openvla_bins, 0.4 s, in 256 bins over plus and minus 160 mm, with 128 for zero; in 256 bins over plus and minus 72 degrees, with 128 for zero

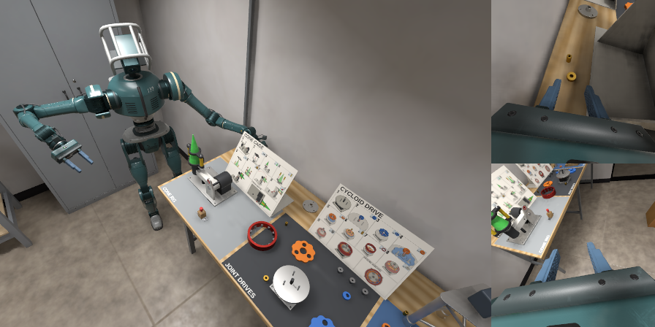R -732 11 1109, 71 68 16, -41 60 -69, 53. L 126 -15 1551, 47 88 3, -75 42 -51, 46. Base. Camera 1088, 5 -74 -67

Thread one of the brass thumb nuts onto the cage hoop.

128 128 128 128 128 128 122 135 132 127 128 130 130 106 128 128 128
